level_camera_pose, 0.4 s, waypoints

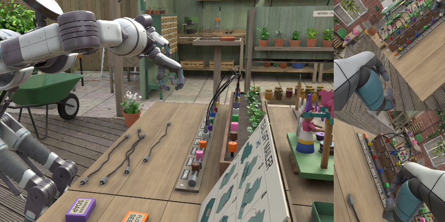R 23 325 1429, 12 93 -35, 95 0 31, 9, tips 24 37 133, 26 80 136, 9 55 93. L -40 263 1939, -1 100 0, -92 0 40, 10, tips 24 -37 133, 26 -80 135, 8 -54 93. Base. Camera 499, 0 28 96, 100 1 0
R506581607512593465595500531009t500500500i500500500m500500500 L490566735499600500408500540010t500500500i500500500m500500500 B500500500

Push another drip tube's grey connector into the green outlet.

R501594607500600498600500501010t500499500i499501500 L490566735499600500408499539009
